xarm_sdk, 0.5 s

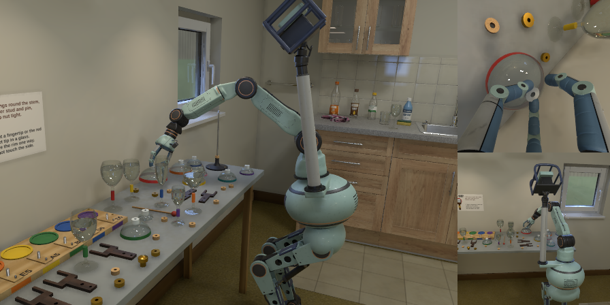R 601 301 104, 22 52 -83, 86 31 42, 29, tips 0 -9 146, 25 14 147, -26 16 147. Base. Camera -322 1780 611, 34 -91 -24, -93 -36 4
arm.set_servo_cartesian([601.2, 301.2, 104.1, 153.3, -22.2, 120.5])
arm.set_gripper_position(175)
arm.move_thumb(0.0, -8.9, 146.5)
arm.move_index(24.8, 14.1, 146.5)
arm.move_middle(-26.0, 15.7, 146.8)
base.move(0.0, 0.0, 0.0)

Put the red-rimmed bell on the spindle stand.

arm.set_servo_cartesian([579.0, 225.4, 182.8, 153.5, -21.8, 113.5])
arm.set_gripper_position(88)
arm.move_thumb(0.0, -5.0, 144.7)
arm.move_index(25.0, 14.2, 147.0)
arm.move_middle(-18.2, 10.7, 144.0)
base.move(-0.1, 0.2, 0.0)
